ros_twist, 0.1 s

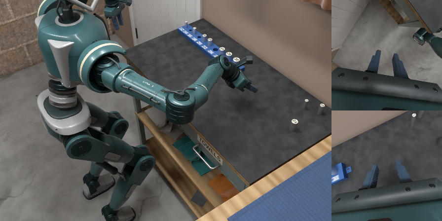R 553 -413 889, 69 -16 -71, -23 -97 0, 42. L 350 335 866, 10 0 -100, -86 -51 -8, 30. Base. Camera -279 -1203 1884, 34 62 -71, 84 -54 -6

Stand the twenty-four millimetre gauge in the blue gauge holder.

right_twist: {linear: {x: -0.023, y: -0.225, z: -0.003}, angular: {x: 0.01, y: 0.00, z: -0.21}}
right_gripper: {position: 0.042}
left_twist: {linear: {x: 0.000, y: 0.000, z: 0.000}, angular: {x: 0.00, y: 0.00, z: 0.00}}
left_gripper: {position: 0.030}
cmd_vel: {linear: {x: 0.000, y: 0.000}, angular: {z: 0.00}}
